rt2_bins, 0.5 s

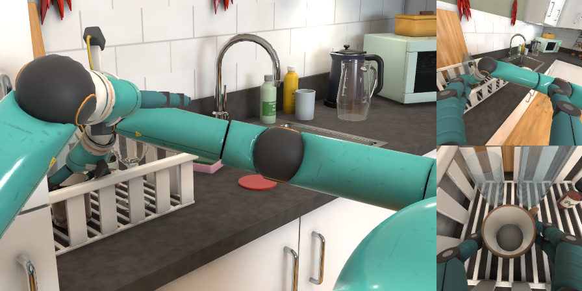R 792 28 82, 65 4 -76, 7 -100 1, 71, tips 0 -45 146, 12 44 147, -12 43 147. L 476 95 315, 60 -76 -26, -78 -63 6, 126, tips 0 75 145, 12 -74 147, -12 -74 147. Camera -115 504 471, 68 -67 -29, -70 -71 -1

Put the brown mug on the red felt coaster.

0 114 129 192 128 129 141 141 128 128 128 128 128 128 128 128 128 128 128 128 128 128 128 0 128 128 128 128 128 128 128 128 128
